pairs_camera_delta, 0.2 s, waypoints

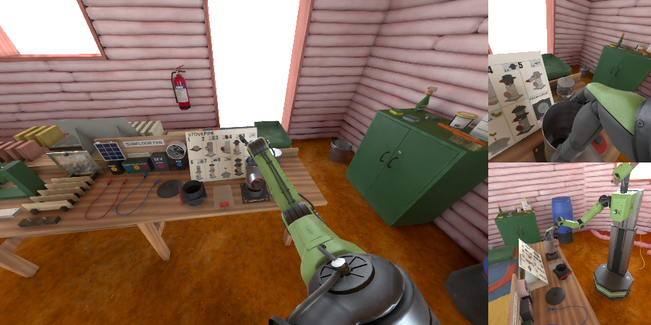R 61 -3 830, -30 54 79, 72 -41 56, 96, tips 15 -13 122, 22 104 125, 4 97 126, -12 96 121. Base. Head -34 38. Camera 729, 0 -79 -62

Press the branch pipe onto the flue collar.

position x=+2 y=+4 z=+2 rotation rx=+0.0 ry=+0.4 rz=+0.3 grip=-13 thumb thumb_x=+0 thumb_y=+38 thumb_z=+2 index index_x=-1 index_y=-36 index_z=+4 middle middle_x=+0 middle_y=-20 middle_z=-1 ring ring_x=+0 ring_y=+0 ring_z=+0 | base forward=+0 left=+0 turn_left=+0.0
